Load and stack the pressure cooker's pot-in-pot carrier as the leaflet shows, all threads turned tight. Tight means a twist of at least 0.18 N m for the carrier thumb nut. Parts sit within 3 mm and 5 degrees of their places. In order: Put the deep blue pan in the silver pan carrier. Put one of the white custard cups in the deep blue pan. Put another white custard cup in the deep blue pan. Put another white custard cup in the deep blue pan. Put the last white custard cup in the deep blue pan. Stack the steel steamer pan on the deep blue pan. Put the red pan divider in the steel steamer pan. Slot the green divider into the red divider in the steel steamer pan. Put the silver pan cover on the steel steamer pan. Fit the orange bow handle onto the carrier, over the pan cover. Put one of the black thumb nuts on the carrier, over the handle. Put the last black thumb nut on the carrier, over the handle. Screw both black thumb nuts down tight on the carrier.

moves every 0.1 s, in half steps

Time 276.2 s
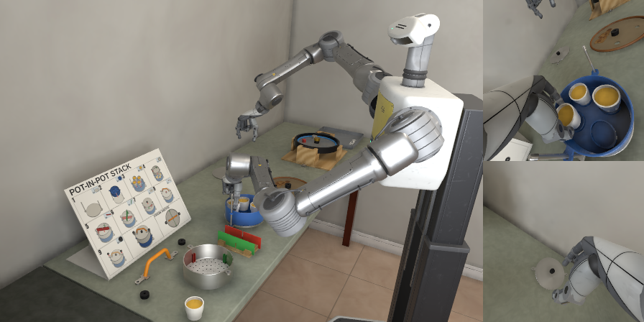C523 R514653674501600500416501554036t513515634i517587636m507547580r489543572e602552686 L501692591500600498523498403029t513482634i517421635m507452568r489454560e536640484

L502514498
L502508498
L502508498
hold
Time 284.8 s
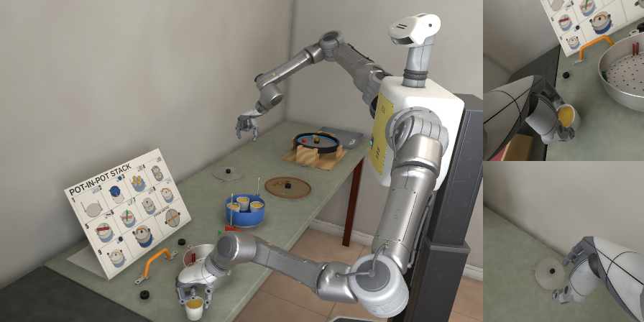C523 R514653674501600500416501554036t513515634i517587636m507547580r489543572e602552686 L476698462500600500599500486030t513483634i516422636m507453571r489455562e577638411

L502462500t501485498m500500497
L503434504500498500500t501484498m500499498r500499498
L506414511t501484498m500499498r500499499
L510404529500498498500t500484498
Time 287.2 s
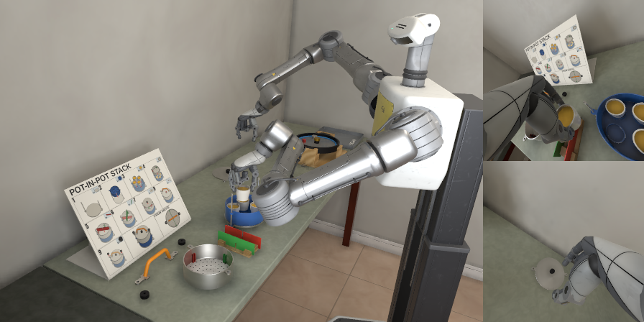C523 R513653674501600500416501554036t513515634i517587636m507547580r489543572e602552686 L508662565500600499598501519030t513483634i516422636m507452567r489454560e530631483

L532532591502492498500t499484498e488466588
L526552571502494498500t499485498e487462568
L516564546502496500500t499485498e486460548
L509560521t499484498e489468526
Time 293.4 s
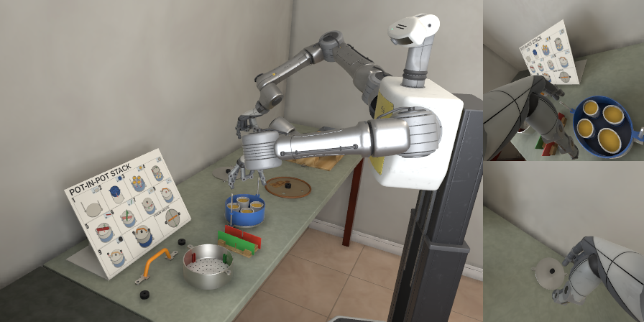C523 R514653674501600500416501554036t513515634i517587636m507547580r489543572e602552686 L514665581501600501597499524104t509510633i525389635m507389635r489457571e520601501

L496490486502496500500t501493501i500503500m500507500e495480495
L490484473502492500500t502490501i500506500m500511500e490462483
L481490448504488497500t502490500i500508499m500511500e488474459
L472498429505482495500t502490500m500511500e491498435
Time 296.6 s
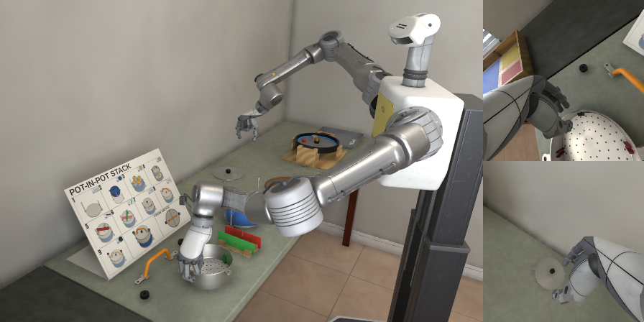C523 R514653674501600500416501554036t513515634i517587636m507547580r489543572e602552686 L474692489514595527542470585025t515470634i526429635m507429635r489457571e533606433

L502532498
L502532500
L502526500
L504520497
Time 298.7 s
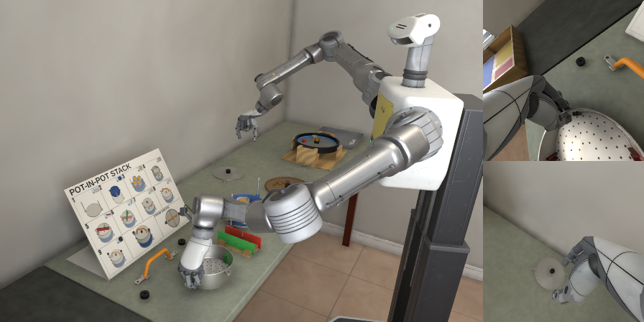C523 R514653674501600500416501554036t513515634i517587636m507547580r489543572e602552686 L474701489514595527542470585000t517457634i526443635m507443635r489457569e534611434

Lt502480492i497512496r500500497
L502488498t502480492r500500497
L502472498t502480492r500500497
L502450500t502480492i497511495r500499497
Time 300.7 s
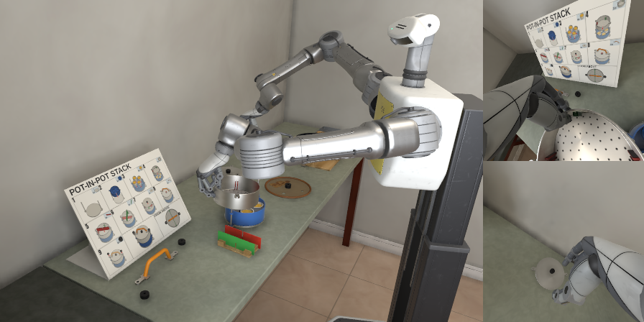C523 R514653674501600500416501554036t513515634i517587636m507547580r489543572e602552686 L485658551522597506592477530000t517457634i526444636m508443635r489454560e518591466

L519492600501538496500t501480492e490498578
L519494600501538496500t501480492e493498584
L519494600501536496500t501480492
L519494600501536496500t501480492
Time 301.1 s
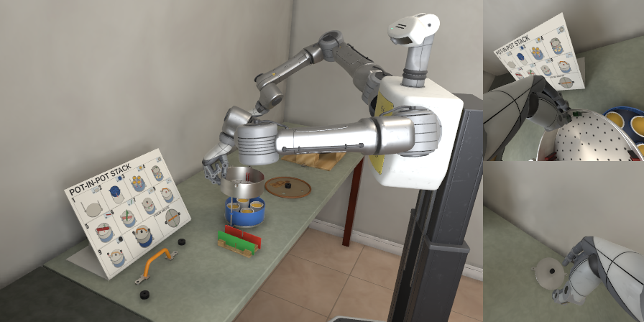C523 R514653674501600500416501554036t513515634i517587636m507547580r489543572e602552686 L489657573526596498596474504000t517457634i526444636m508443635r489454560e516590483

L519496600503538496500t501480492
L519500598503536496500t501480492
L516506593503534494500t501480492e514504587
L514514575503528494500t501480492
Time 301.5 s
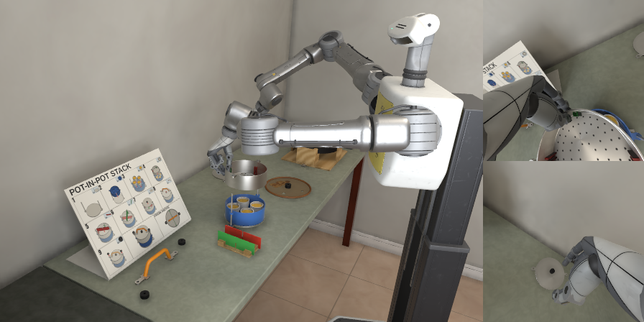C523 R514653674501600500416501554036t513515634i517587636m507547580r489543572e602552686 L493659594529595492593470478000t517457634i526444636m508443635r489454560e518591501

L510520545504518497500t501480492
L505516520502508500500t501480492
L500506502t501480492
Lt501480492
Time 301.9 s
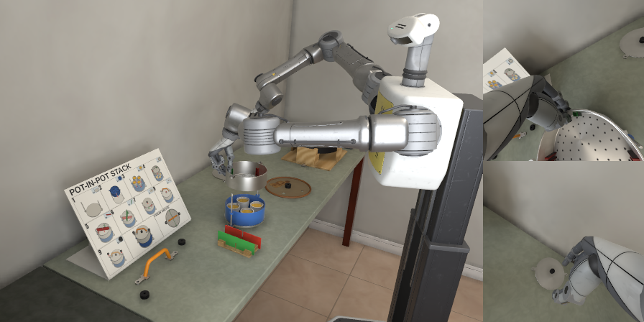C523 R514653674501600500416501554036t513515634i517587636m507547580r489543572e602552686 L494662598529595490591470472000t517457634i526444636m508443635r489454560e520593508

L501498496t501480492
Lt501480492
L504496497500500498500t501480492
L502498498t501480492
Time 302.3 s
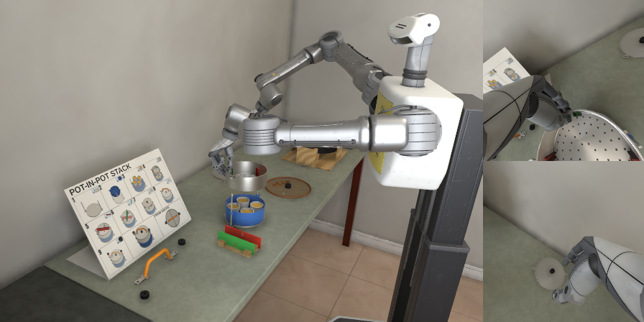C523 R514653674501600500416501554036t513515634i517587636m507547580r489543572e602552686 L494662598529595490591469472000t517457634i526444636m508443635r489454560e520593507

L502504498502496500500t501479492
L502512498502492500500t501480492
L502520498t501480492
L502528498t501479492
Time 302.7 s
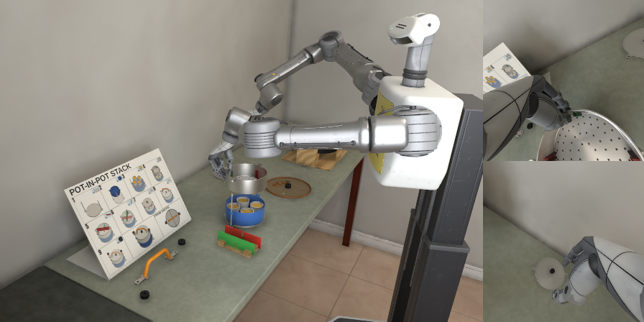C523 R514653674501600500416501554036t513515634i517587636m507547580r489543572e602552686 L494666599530595492592470475000t517458634i526444636m508443635r489454560e520595508

L501538496500498500500t501479492
L503544496t501479492
L504540497t501480492
L502530498t501480492
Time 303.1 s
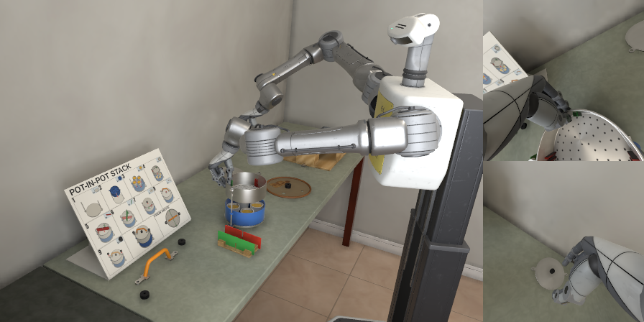C523 R514653674501600500416501554036t513515634i517587636m507547580r489543572e602552686 L494675599529595493592470476000t517457634i526444636m508443635r489454560e522601509

L502514498t501480492
Lt501479492
L502496498t501479492i498510496
Lt501480492
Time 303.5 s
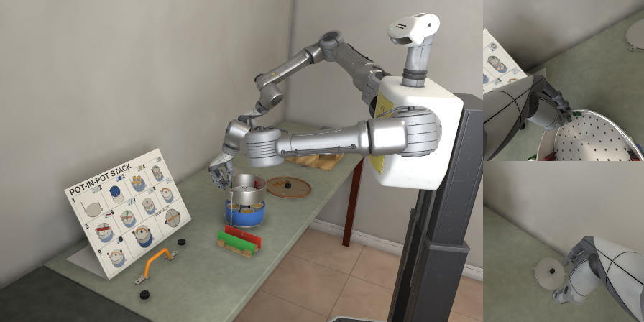C523 R514653674501600500416501554036t513515634i517587636m507547580r489543572e602552686 L494676599529595493592470476000t517457634i526444636m508443635r489454560e522602509

Lt501480491m498508496
Lt501480491
L503496496t501480491
Lt501480492m500508497
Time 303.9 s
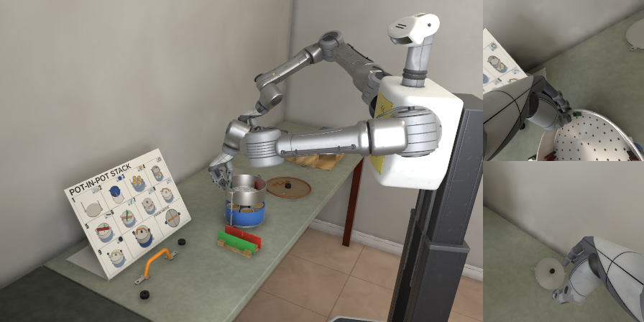C523 R514653674501600500416501554036t513515634i517587636m507547580r489543572e602552686 L494676598529595493592470476000t517457634i527444636m506443635r489454560e522602509

Lt501480492
Lt501480492
Lt501479492m499508496
Lt501479492
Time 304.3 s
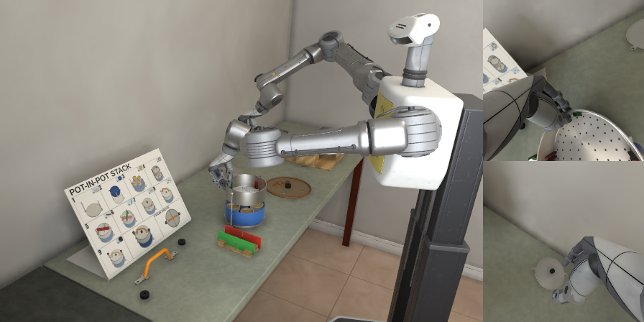C523 R514653674501600500416501554036t513515634i517587636m507547580r489543572e602552686 L494676598529595493592470476000t517458634i527444636m507443635r489454560e522602509

L502498498498500498500t501479492
L500500498496500501500t501479492
L500502498496500501500t501479492e504494516
L504504497t501479492
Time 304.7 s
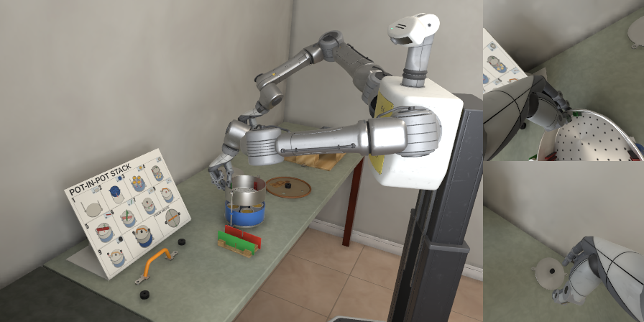C523 R514653674501600500416501554036t513515634i517587636m507547580r489543572e602552686 L493677598529595490592470477000t517457634i527444636m506443635r489454560e523602510

L504506497t501480492
L502506498t501480492
L502504498t501480492
Lt501480492
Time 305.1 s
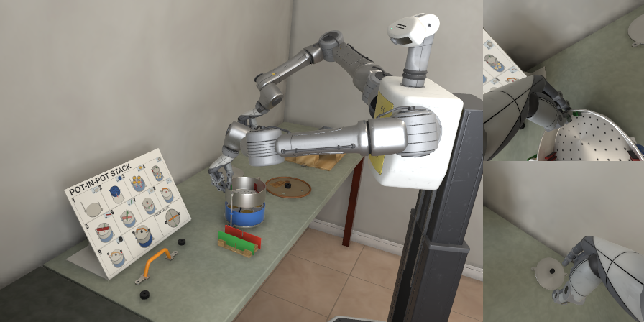C523 R514653674501600500416501554036t513515634i517587636m507547580r489543572e602552686 L494679598529595490592470476000t517457634i527444636m506443635r489454560e523603511

Lt501480492
Lt501480492
Lt501480492
L501500496t501480492
L501508496502500500500t501480492
L502512498t501480492
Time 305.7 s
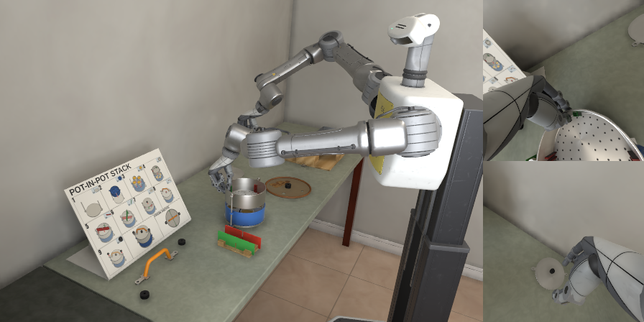C523 R514653674501600500416501554036t513515634i517587636m507547580r489543572e602552686 L494681598529595491592470476000t517457634i527444636m506443635r489454560e523604510

L502512498502500500500t500480492
L502512498t500480492
L501514496t500479492
L501512496t500479492
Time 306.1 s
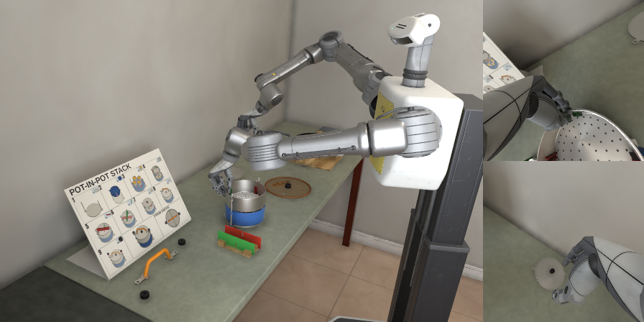C523 R514653674501600500416501554036t513515634i517587636m507547580r489543572e602552686 L494684598529595492592470476000t517458634i527444635m506443635r489454560e524606510

Lt500479492
Lt501479491m500507497
Lt501479491
Lt501479491
L504500497500500500500t500489496i498505498m499504498
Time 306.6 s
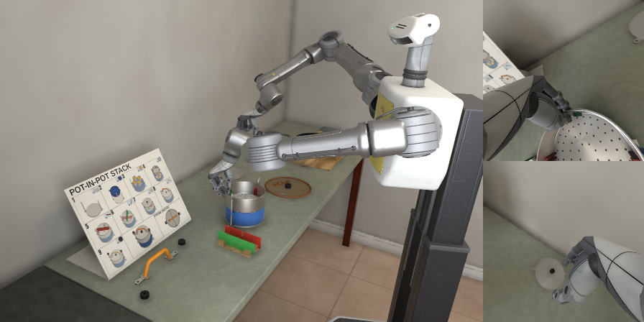C523 R514653674501600500416501554036t513515634i517587636m507547580r489543572e602552686 L493684598529595492592470476000t517458634i527444635m507443635r489454560e524606510

Lt500500501i500501500m499500500
Lt500501500i500499500
Lm500499500
Lt500500499i500499500m500498500
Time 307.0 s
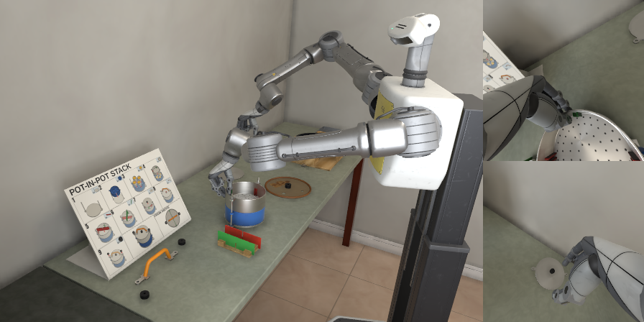C523 R514653674501600500416501554036t513515634i517587636m507547580r489543572e602552686 L494684598529595492592470476001t517460635i527443636m506443635r489454560e524606510

L502498498i500498500
Lt499504500i501493500m500494500r500500501
Lt499508500i500488500m500491500r500502505
Li499491500r500501506
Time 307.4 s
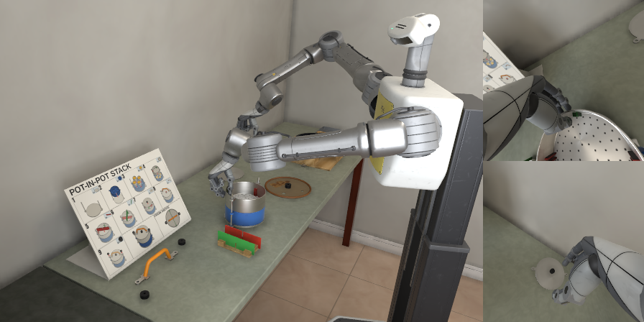C523 R514653674501600500416501554036t513515634i517587636m507547580r489543572e602552686 L494684598529595492592470476015t516466634i527434636m506435635r489455563e524606510

Lt499503500m500495500r500501506
Lr500501506
Lr500501505
hold
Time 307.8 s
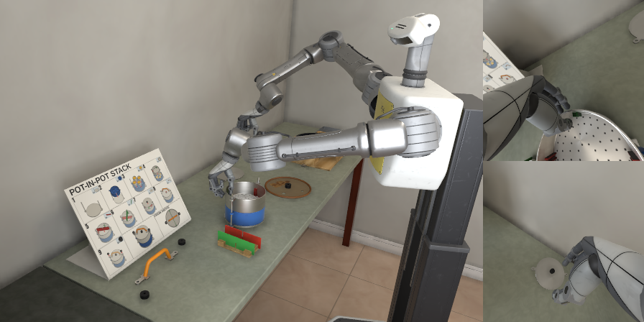C523 R514653674501600500416501554036t513515634i517587636m507547580r489543572e602552686 L494684598529595492592470476019t516467634i526432636m506432635r489456570e524606510

hold
L502478498t500499500i500501500m500501500
L503454496500502500500
L505436489504510501500e483462478
